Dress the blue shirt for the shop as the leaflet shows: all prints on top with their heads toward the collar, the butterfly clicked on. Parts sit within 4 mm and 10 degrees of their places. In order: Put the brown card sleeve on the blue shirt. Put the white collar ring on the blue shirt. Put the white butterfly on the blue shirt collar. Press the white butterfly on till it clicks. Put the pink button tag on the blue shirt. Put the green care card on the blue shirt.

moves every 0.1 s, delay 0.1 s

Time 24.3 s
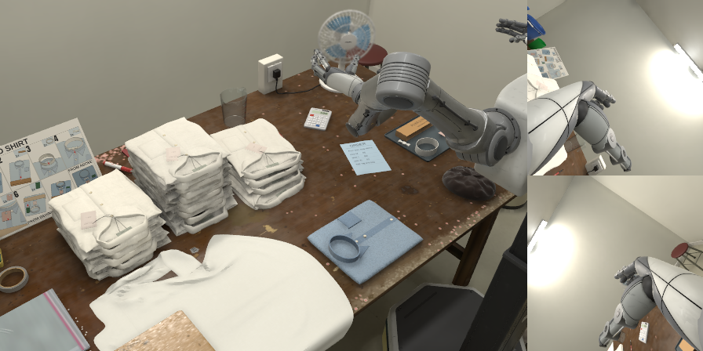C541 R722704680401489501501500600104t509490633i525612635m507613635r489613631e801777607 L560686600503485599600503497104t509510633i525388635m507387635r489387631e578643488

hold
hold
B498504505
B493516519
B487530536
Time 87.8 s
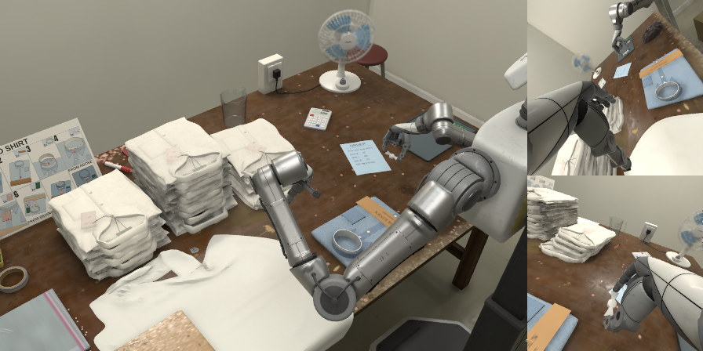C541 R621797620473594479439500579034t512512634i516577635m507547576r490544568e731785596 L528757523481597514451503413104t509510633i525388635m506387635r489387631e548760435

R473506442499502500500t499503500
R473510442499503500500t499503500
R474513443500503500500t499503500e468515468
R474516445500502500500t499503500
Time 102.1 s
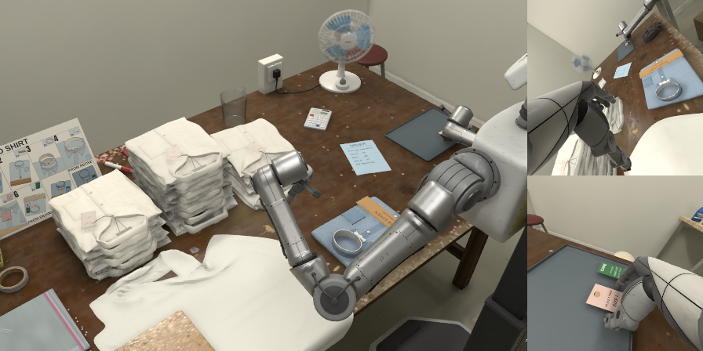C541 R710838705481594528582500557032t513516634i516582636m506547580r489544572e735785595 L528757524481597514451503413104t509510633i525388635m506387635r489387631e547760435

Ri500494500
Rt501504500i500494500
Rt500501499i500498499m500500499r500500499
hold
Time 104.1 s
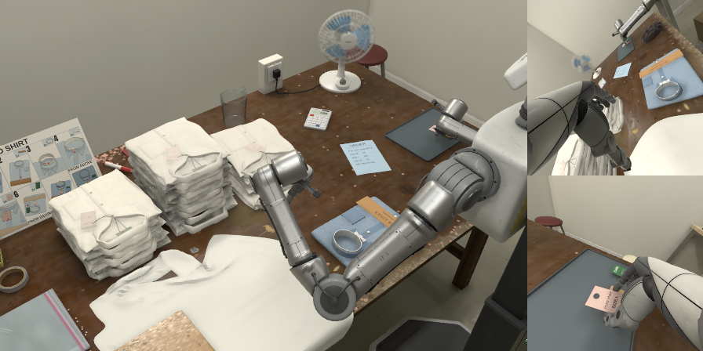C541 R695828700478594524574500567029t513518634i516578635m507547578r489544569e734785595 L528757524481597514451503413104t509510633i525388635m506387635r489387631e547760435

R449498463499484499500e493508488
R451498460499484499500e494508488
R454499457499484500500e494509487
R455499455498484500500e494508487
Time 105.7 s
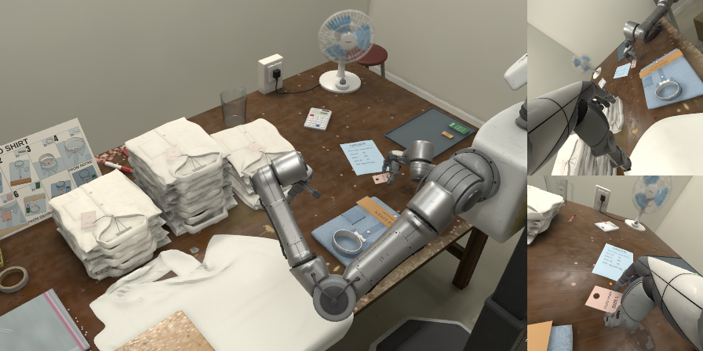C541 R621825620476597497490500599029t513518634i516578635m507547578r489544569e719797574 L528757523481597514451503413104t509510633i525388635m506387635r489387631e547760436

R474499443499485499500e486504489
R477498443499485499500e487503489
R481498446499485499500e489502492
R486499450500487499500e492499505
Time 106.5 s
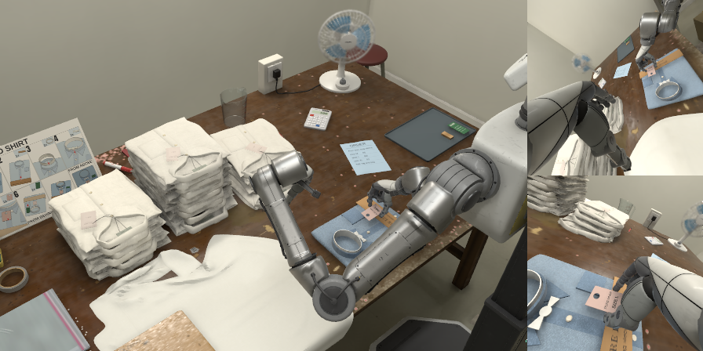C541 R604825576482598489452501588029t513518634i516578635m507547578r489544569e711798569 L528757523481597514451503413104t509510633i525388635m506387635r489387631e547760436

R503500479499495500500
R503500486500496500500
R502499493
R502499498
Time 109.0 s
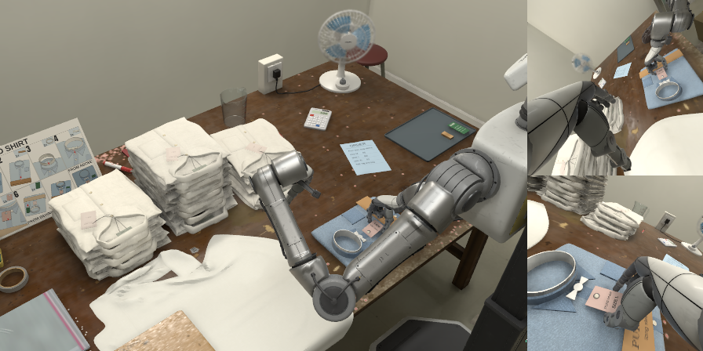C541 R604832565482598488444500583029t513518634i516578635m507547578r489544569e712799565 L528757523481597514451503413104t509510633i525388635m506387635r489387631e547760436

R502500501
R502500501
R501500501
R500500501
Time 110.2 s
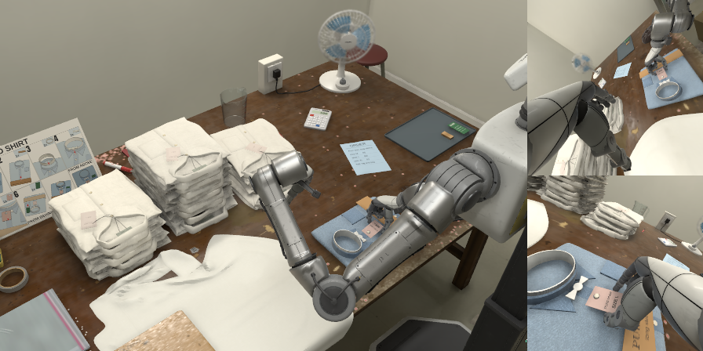C541 R604832565482598488444500583029t513517634i516578635m507547578r489544569e713799565 L528757523481597514451503413104t509510633i525388635m506387635r489387631e547760436

Rt500499500i500501500
Rt500498500i500501500
Rt499496500i500507500m500500501r500500501
Rt499495500i500508500
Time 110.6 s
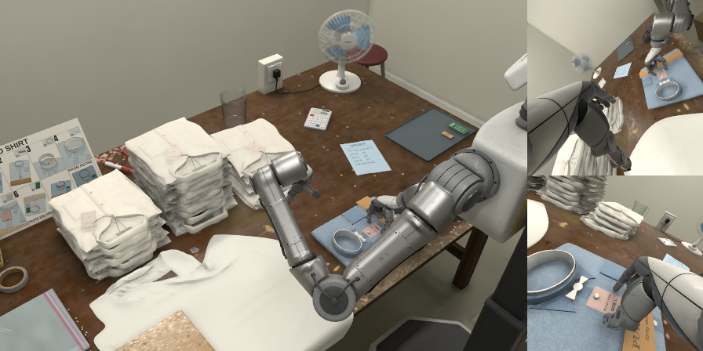C541 R604832565482598488444500583031t513516634i516580636m507547578r489544570e713799565 L528757523481597514451503413104t509510633i525388635m506387635r489387631e547760436

Rt500497500m500500501r500500501
Rt500500501i500503500m500500501r500500501
R501498500t500502500
R502490500e496499504
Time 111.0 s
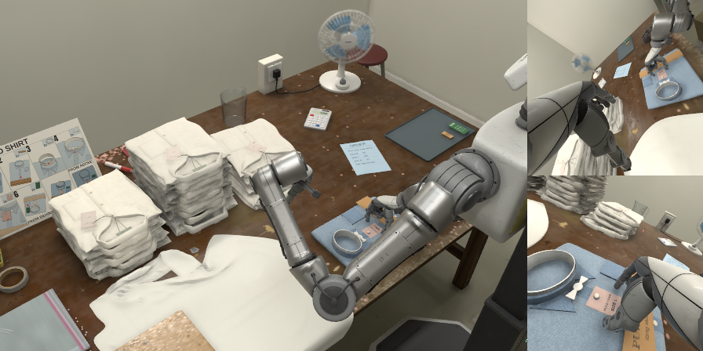C541 R604832565482598488444500583038t512513634i516587635m506546580r489544571e713799565 L528757523481597514451503413104t509510633i525388635m506387635r489387631e547760436

R502481500e494499505
R501479500
R501482500
R501489500
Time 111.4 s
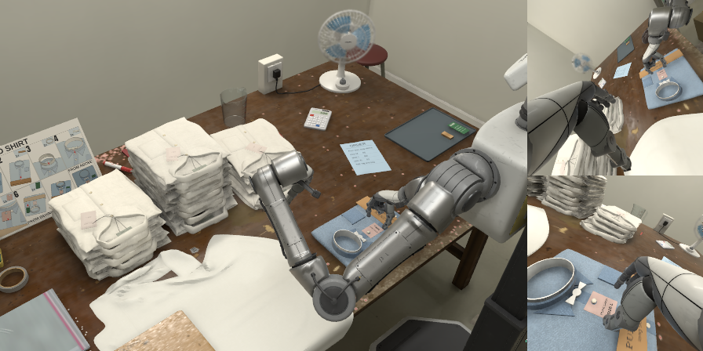C541 R604825565482598488444500583037t513514634i516588636m506546580r489544571e711799566 L528757523481597514451503413104t509510633i525388635m506387635r489387631e547760436

hold
hold
hold
R508492508500503500500t500499500i500501500
R516485518500506501500
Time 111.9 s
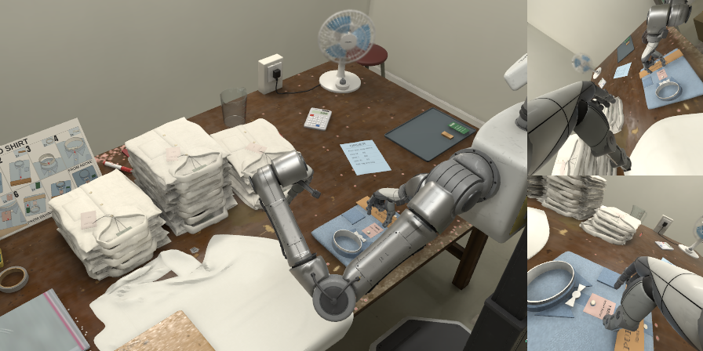C541 R604824565482598488444500583037t513514634i516588636m506546580r489544571e710799566 L528757523481597514451503413104t509510633i525388635m506387635r489387631e547760436

R525481529500509501500e515498507
R531480537500512501500e519497510
R536481544500513501500e523496510
R539484548500514501500e526496509
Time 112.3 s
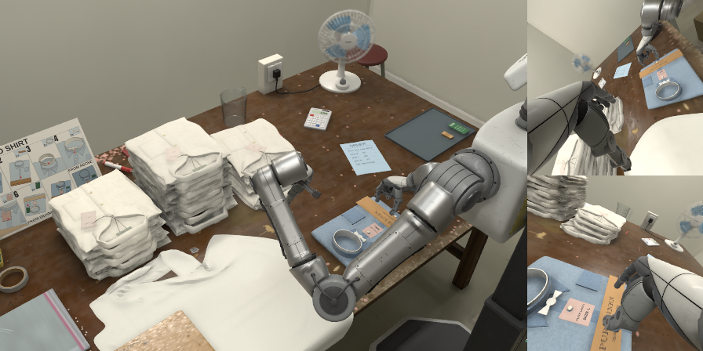C541 R613816576480597490455500590038t513513634i516588635m506546580r489544571e717798568 L528757523481597514451503413104t509510633i525388635m506387635r489387631e547760436

R541487549500515501500e527494509
R541489550500515501500e527493509
R541491550500515501500e527492509
R541492551501515501500e526491509
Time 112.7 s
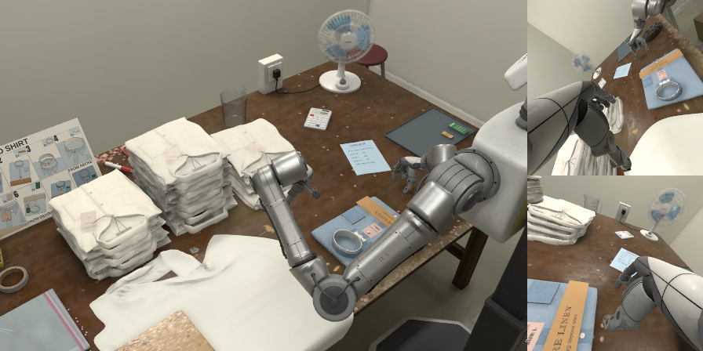C541 R629810597476597493475501597038t513513634i516588635m506546580r489544571e730796572 L528757523481597514451503413104t509510633i525388635m506387635r489387631e547760436

R542494551501515500500e525490508
R542495551500514500500e524490507
R542496551500514501500e523490507
R542497550501515501500e521490507
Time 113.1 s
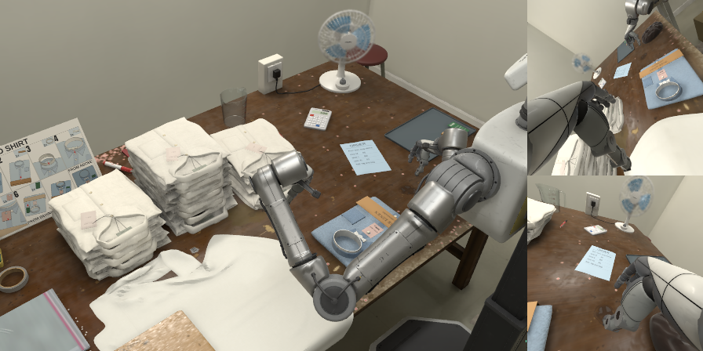C541 R646808619474597498496501600038t513513634i516588635m506546580r489544571e741792575 L528757523481597514451503413104t509510633i525388635m506387635r489387631e547760436

R541499550501515501500e518490507
R541500551501515501500e516490507
R542501551501515501500e513491508
R542501551502515501500e510492508
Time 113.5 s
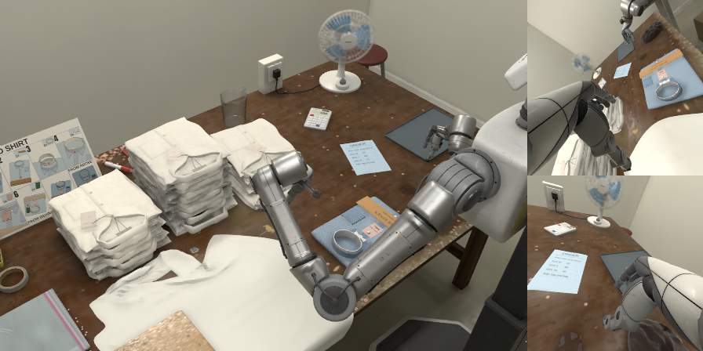C541 R664807641472596504517501599038t513513634i516588635m506546580r489544571e750787578 L528757523481597514451503413104t509510633i525388635m506387635r489387631e547760436

R542502551502515501500e507492509
R542503551501515500500e505492511
R541505550501516501500e502493512
R541506550502515501500e499494513
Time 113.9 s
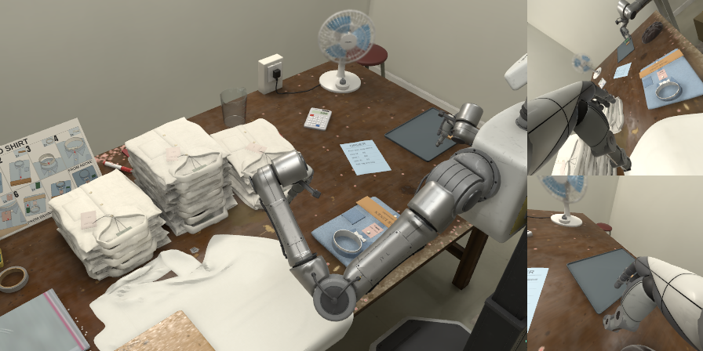C541 R681808663472596510537501593038t513513634i516588635m506546580r489544571e754783582 L528757523481597514451503413104t509510633i525388635m506387635r489387631e547760436

R541507551502515500500e497494515
R541508550502515500500e494494517
R540510549502515501500e492495518
R539512548502515501500e489494520
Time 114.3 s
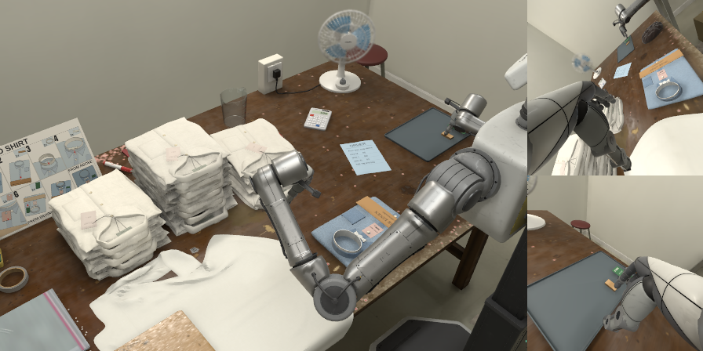C541 R698811685474595517556501583038t513513634i516588635m506547580r489544571e753780588 L528757524481597514451503413104t509510633i525388635m506387635r489387631e548760435

R536513544502514500500e487494520
R533514540501513500500e486494520
R529514534501511500500
R524514529502510500500
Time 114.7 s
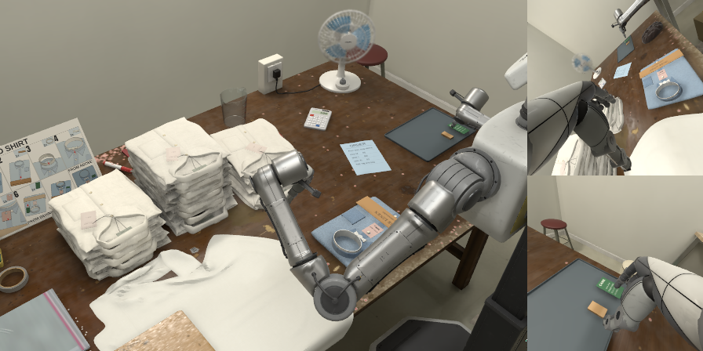C541 R712816702476595522570501571038t513513634i516588635m506547580r489544571e749778597 L528757524481597514451503413104t509510633i525388635m506387635r489387631e548760435

R519515523502508500500
R515514517501507500500
R511512512501505500500
R507508509501504500500
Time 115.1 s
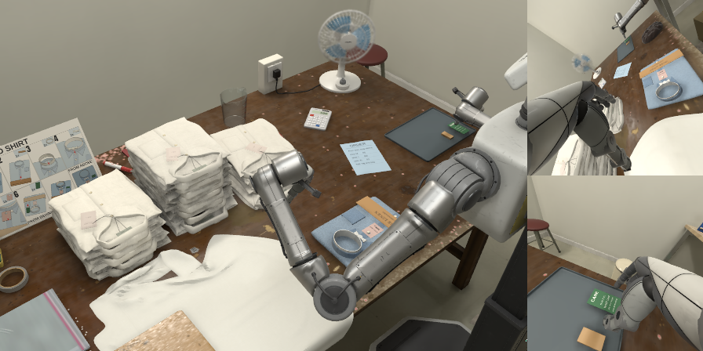C541 R722822715479594526579501562038t513513634i516588635m506547580r489544571e743776603 L528757524481597514451503413104t509510633i525388635m506387635r489387631e547760435

R504504504
hold
hold
hold
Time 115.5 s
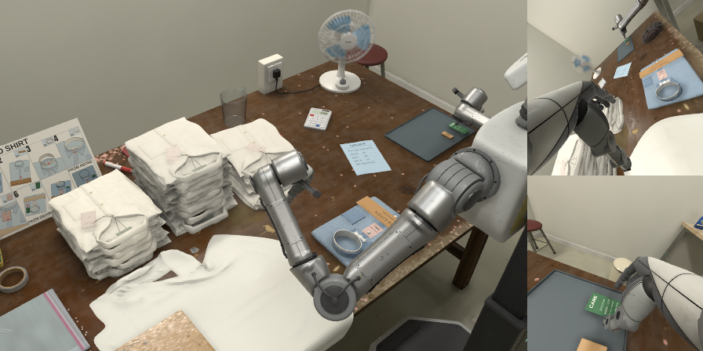C541 R724826718480594528582501558038t513513634i516588635m506547580r489544571e741776604 L528757524481597514451503413104t509510633i525388635m506387635r489387631e548760435

hold
R498509504
R497517507
R497520507
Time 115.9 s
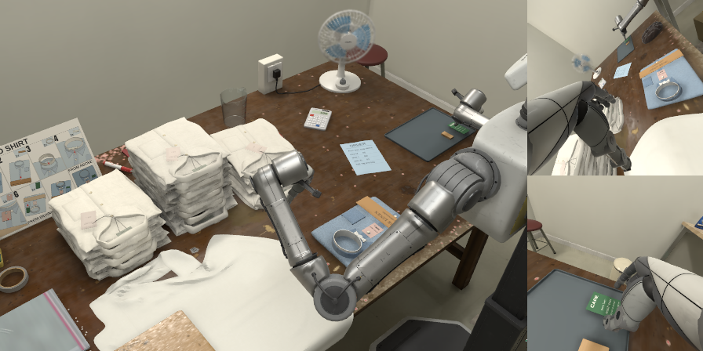C541 R724828719480594528581500558038t513513634i516588635m506547580r489544571e740776605 L528757523481597514451503413104t509510633i525388635m506387635r489387631e547760435

R498518506
R499516503501501500500
R499512501
R500507499
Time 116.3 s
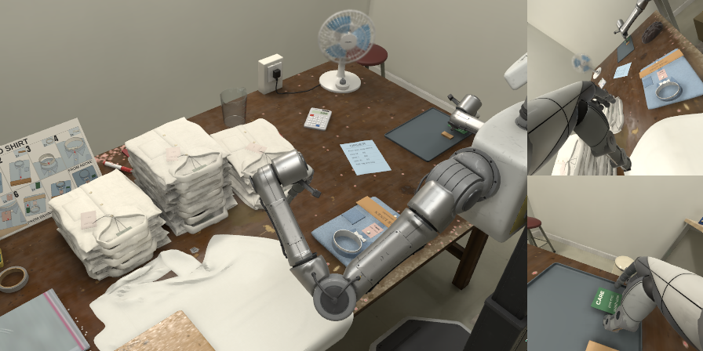C541 R723836722480594528582500557038t513513634i516588635m506547580r489544571e734776607 L528757524481597514451503413104t509510633i525388635m506387635r489387631e547760435

R501502499500500500500
hold
Ri500498500
Rt501503500i500495500
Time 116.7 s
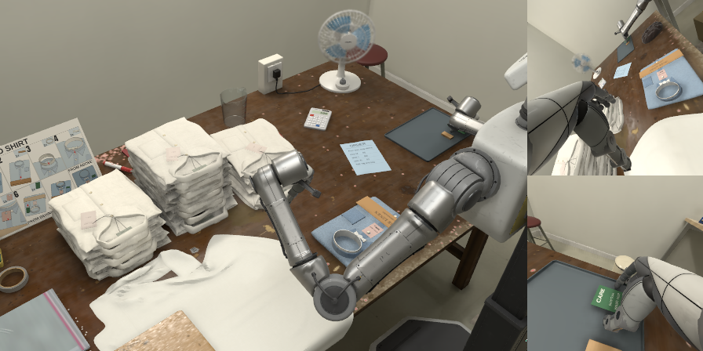C541 R723838722480594528582500557038t513513634i516588635m506547580r489544571e733776607 L528757524481597514451503413104t509510633i525388635m506387635r489387631e548760435

hold
Ri500495500
R500499499t500502500i500495500
Rt500502500i500495500
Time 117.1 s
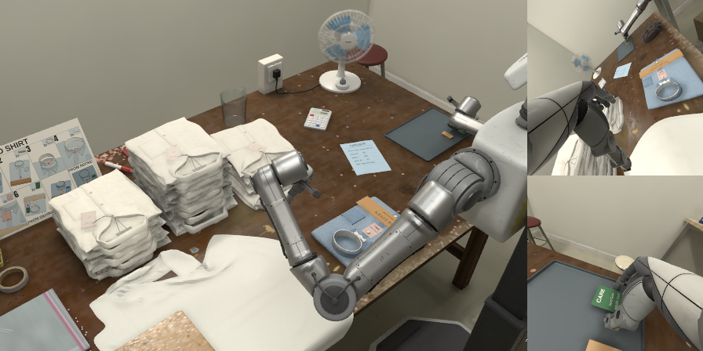C541 R723837722480594528582500557032t513516634i516582636m507546580r489544571e733776607 L528757524481597514451503413104t509510633i525388635m506387635r489387631e548760435

Rt501503500i500495500
Rt501503500i500495500
Rt500499500i500498500
Rt500501500
R501498499m500501499r500500499
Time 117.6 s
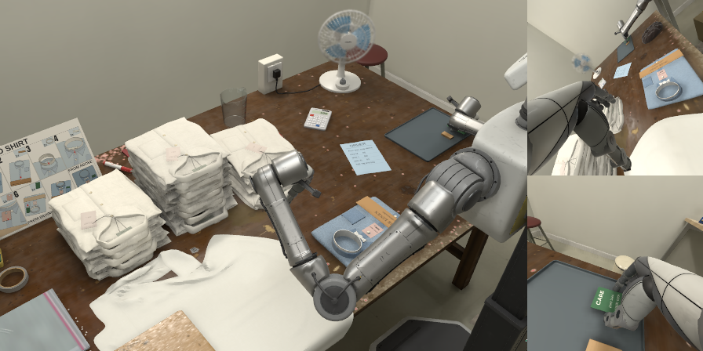C541 R723837722480594528582500557029t513518634i516578636m507546580r489544571e733776607 L528757524481597514451503413104t509510633i525388635m506387635r489387631e548760435

R501493499t500503500i500498499
R500488499e505496502
R500483499m500500499r500500499
R501481500i500498500
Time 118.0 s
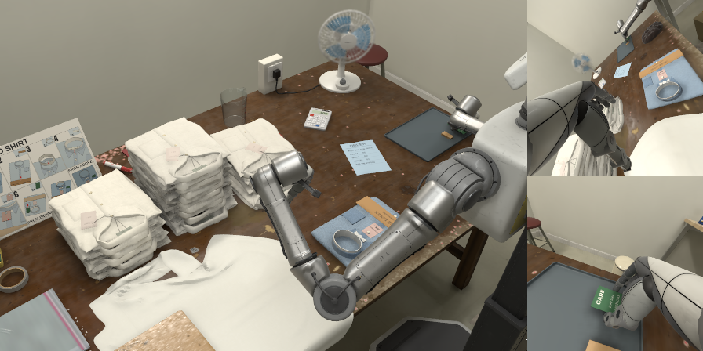C541 R722835722480594528582500557029t513518634i517578635m507547579r489544570e735776607 L528757524481597514451503413104t509510633i525388635m506387635r489387631e548760435

R501483499
R500486499
R500491499
hold
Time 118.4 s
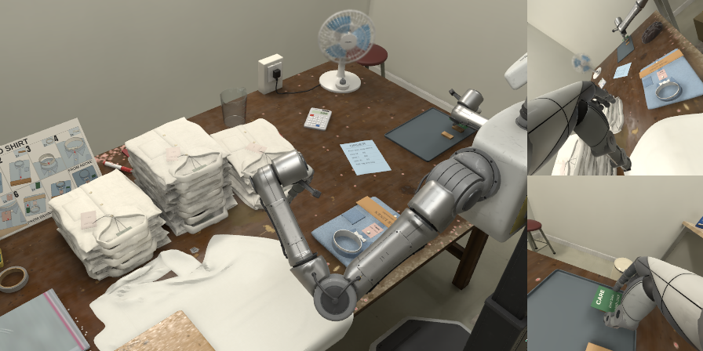C541 R723828721480594528582500557029t513518634i516578635m507547578r489544570e737775607 L528757524481597514451503413104t509510633i525388635m506387635r489387631e548760435

hold
hold
R493492492500498500500
R484485483500495500500
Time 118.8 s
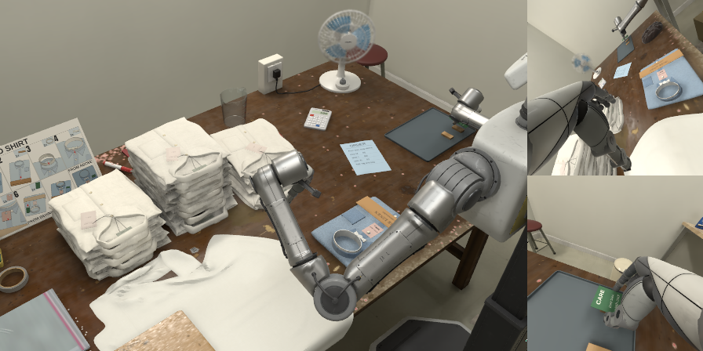C541 R723828721480594528582500557029t513518634i516578635m507547578r489544570e737775607 L528757524481597514451503413104t509510633i525388635m506387635r489387631e548760435

R476481474501492501500
R469480467501490501500e515509481
R463482461500488501500e514509480
R459484457500487501500e510510480
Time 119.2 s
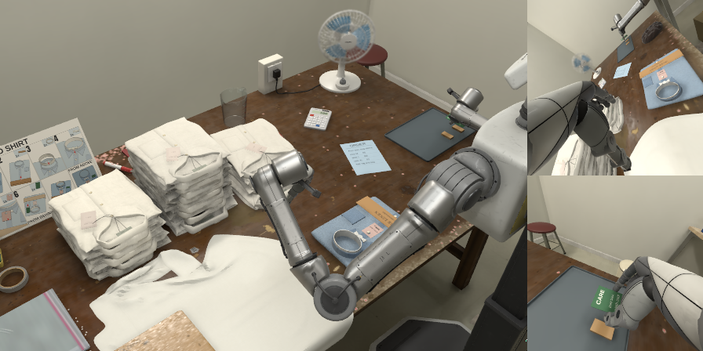C541 R713820712477593527576499566029t513518634i516578635m507547578r489544569e743778600 L528757524481597514451503413104t509510633i525388635m506387635r489387631e548760435

R457487456500487502500e506511480
R457489455500487502500e503510481
R457490455499487502500e500509483
R456491455499487502500e498509485
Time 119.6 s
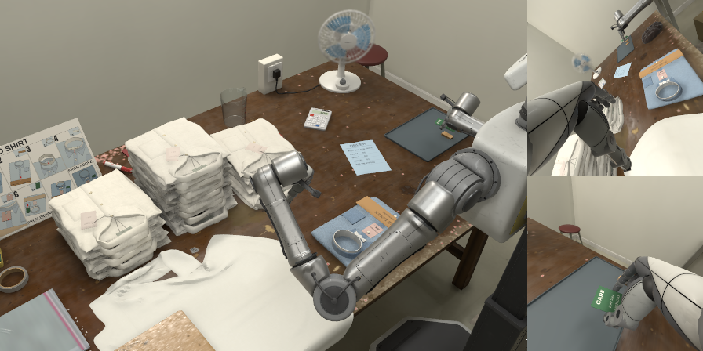C541 R695814693471593523562500578028t513518634i516578635m507547578r489544569e746783591 L528757524481597514451503413104t509510633i525388635m506387635r489387631e547760435

R456493455500487501500e496509487
R456494455500487501500e494509488
R456495454499487502500e492509488
R456496454499487502500e490508489
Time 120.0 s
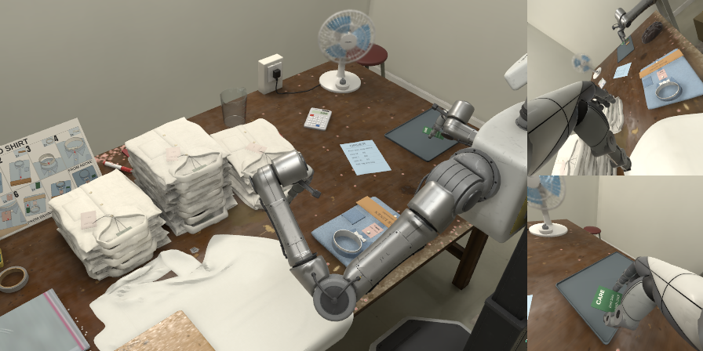C541 R676811674466592518547500588028t513518634i516578635m507547578r489544569e745786585 L528757523481597514451503413104t509510633i525388635m506387635r489387631e547760436

R456496455499487502500e488508490
R456497455499487502500e486508491
R456498455500487502500e484509492
R456499455500487502500e483509493
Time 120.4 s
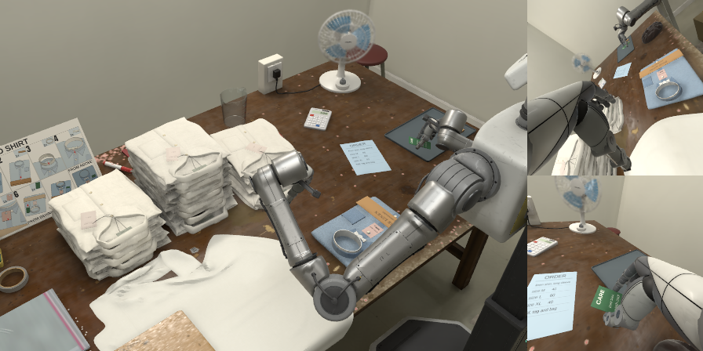C541 R656809655462592511530501595028t513518634i516578635m507547578r489544569e740790580 L528757523481597514451503413104t509510633i525388635m506387635r489387631e548760435

R456500456499487502500e481508493
R456500455499487502500e479507493
R457501455499487502500e478507494
R457501456499487502500e477507494
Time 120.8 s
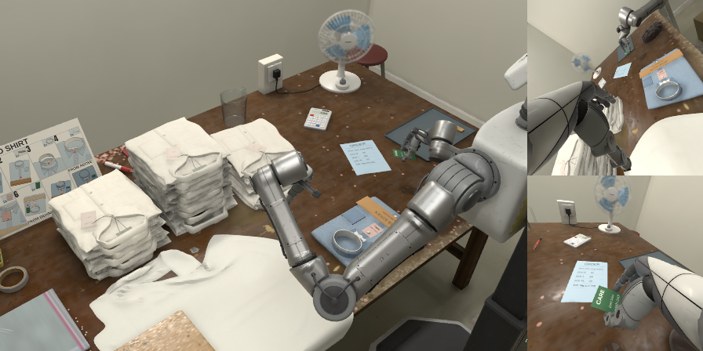C541 R639809638459591505514502599028t513518634i516578635m507547578r489544569e732794577 L528757523481597514451503413104t509510633i525388635m506387635r489387631e547760436

R457502456499487502500e475506494
R457503456499487501500e474505494
R457504456499488501500e473504494
R457505456499488502500e473504494
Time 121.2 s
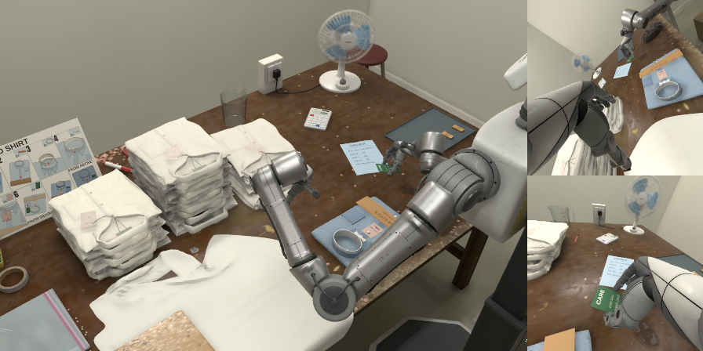C541 R618810616457590495493502600028t513518634i516578635m507547578r489544569e721797574 L528757523481597514451503413104t509510633i525388635m506387635r489387631e547760436

R457506456499487502500e473503494
R457507457499487502500e474499504
R458508457499487502500e474496513
R459510459499488502500e473492522
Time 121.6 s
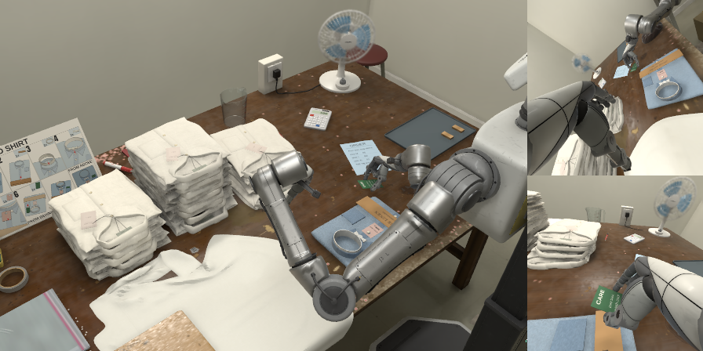C541 R599813597458590487476503597028t513518634i516578635m507547578r489544569e710797572 L528757523481597514451503413104t509510633i525388635m506387635r489387631e547760436

R463511462498489501500e473493516
R467511466498490501500e474496504
R472512470499491501500e478498497
R475512474499492502500
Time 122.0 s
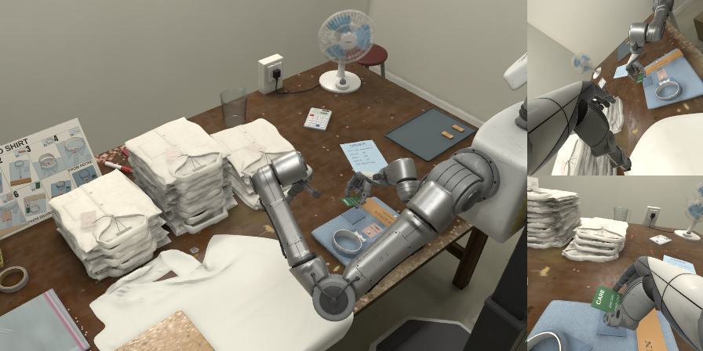C541 R582818580459589479460504592028t513518634i516578635m507547578r489544569e698795577 L528757524481597514451503413104t509510633i525388635m506387635r489387631e547760436

R480512480499493501500
R485511485499494501500
R489509489499496501500
R493507492500497501500
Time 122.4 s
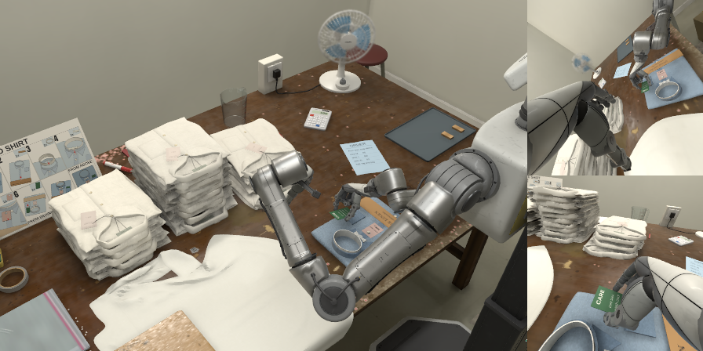C541 R572823571461588474451504587028t513518634i516578635m507547578r489544569e691795575 L528757523481597514451503413104t509510633i525388635m506387635r489387631e547760436

R497503496
hold
hold
hold
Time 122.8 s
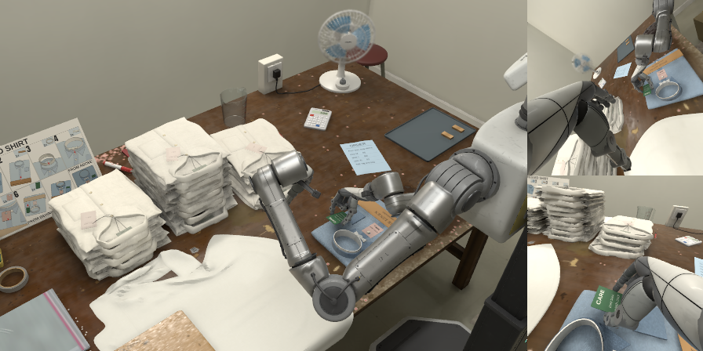C541 R570825569461588473448503586028t513518634i516578635m507547578r489544569e690794574 L528757523481597514451503413104t509510633i525388635m506387635r489387631e547760436

hold
R499504497498501502500
R497509495496501504500
R498511496497501504500e503502497
R500510498498501503500
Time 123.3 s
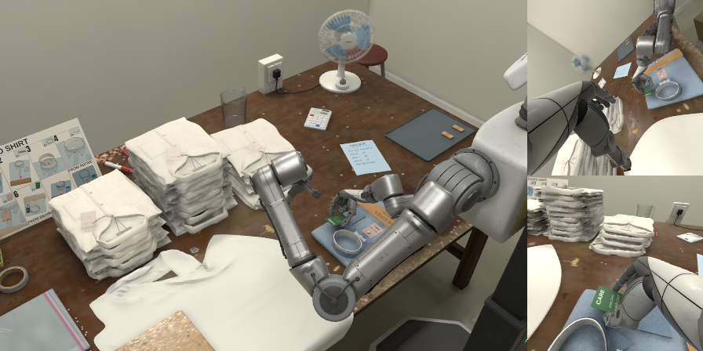C541 R569827568459586471449505586028t513518634i516578635m507547578r489544569e690795573 L528757523481597514451503413104t509510633i525388635m506387635r489387631e547760436

R501506500
R501502500
hold
hold
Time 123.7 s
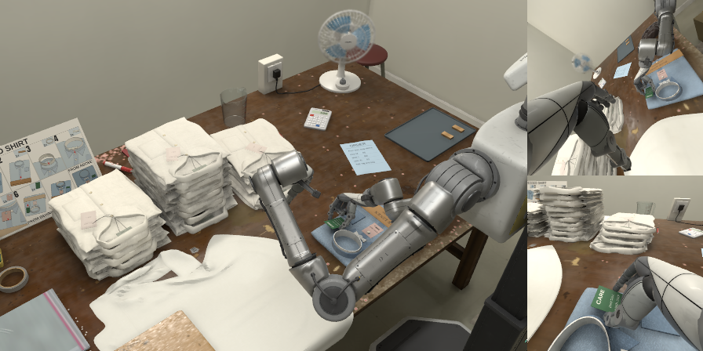C541 R569830567456585470450505586028t513518634i516578635m507547578r489544569e691795572 L528757523481597514451503413104t509510633i525388635m506387635r489387631e547760436

hold
R502502500501500499500
R502504500502499499500
R503503501502499499500
R506502503501500499500
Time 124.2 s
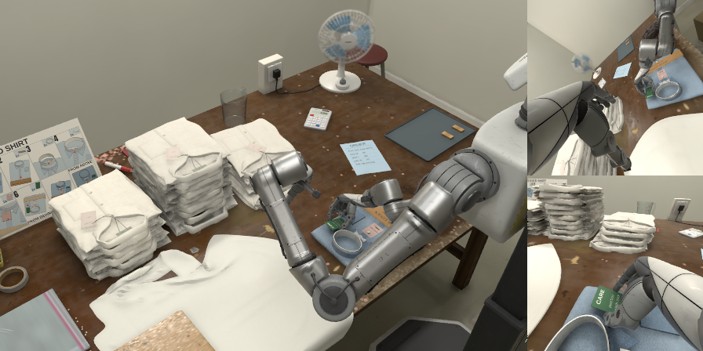C541 R569832567457586471449504586028t513518634i516578635m507547578r489544569e691795572 L528757523481597514451503413104t509510633i525388635m506387635r489387631e547760436

R508500505501500499500
R508500505t500501500i500498500
Ri500499500
Rt500499500i500501500
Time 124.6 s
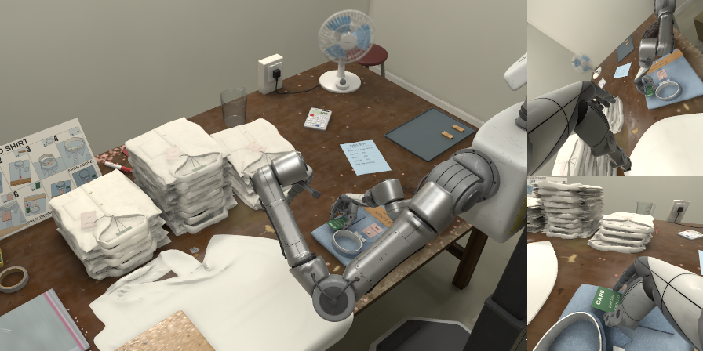C541 R571832569459587472449504586028t513518634i516578636m507547578r489544569e693796573 L528757523481597514451503413104t509510633i525388635m506387635r489387631e547760436

R501499500
Rt500499500i500501500
Rt500499500i500501500
Rt499497500i500503500
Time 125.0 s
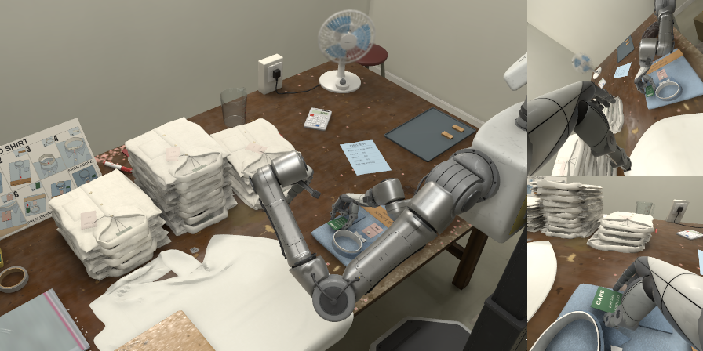C541 R571833569459587472449504586030t513517634i517579636m507547578r489544569e693796573 L528757523481597514451503413104t509510633i525388635m506387635r489387631e547760436

Rt499495500i500508500m500500501r500500501
Rm500500502
Rr500500501
Rr500500501
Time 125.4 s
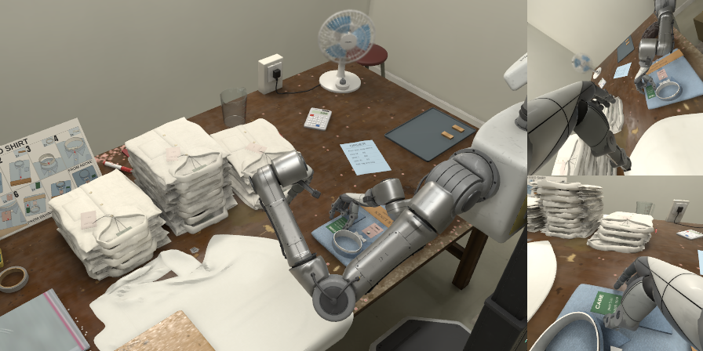C541 R571833569459587472449504586036t513515634i517587636m507547579r489544570e693796573 L528757523481597514451503413104t509510633i525388635m506387635r489387631e547760436

Rt500496500
R501498500t499496500
R498492499501500500500
R493486499503500499500
R484487498506499497500t500502500
R477493497508499496500e467491501
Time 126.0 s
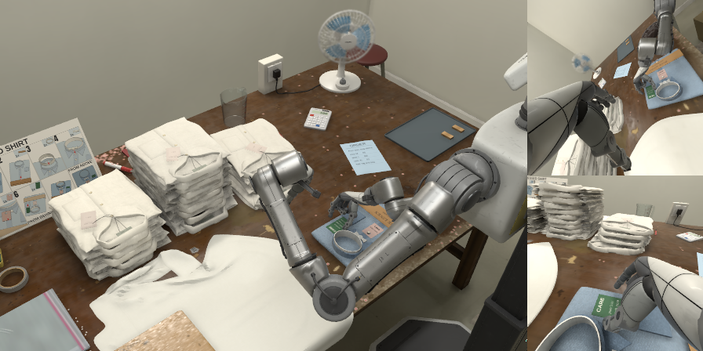C541 R570830569459587473449502586040t512511634i517587636m507547580r489544571e691795573 L528757523481597514451503413104t509510633i525388635m506387635r489387631e547760436

R474497496509499496500e465490499
R475497496509499497500t500501500e466489497
R480497497508499497500e472489500
R486497498506499498500e478490503
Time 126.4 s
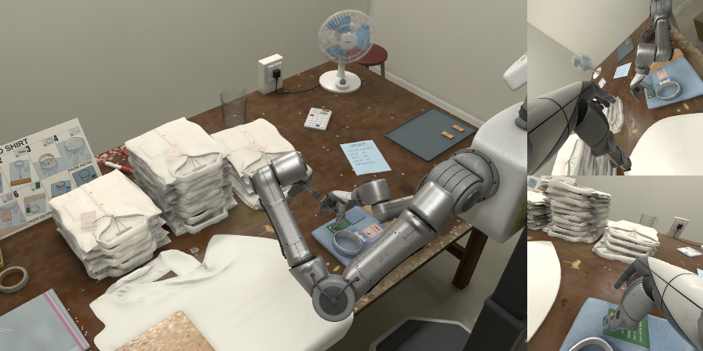C541 R559828568465592484447495585038t512513634i517587636m507547580r489544571e677791573 L527757523481597514451503413104t509510633i525388635m506387635r489387631e547760436

R494498499e488494503
hold
hold
R500504500e497498503
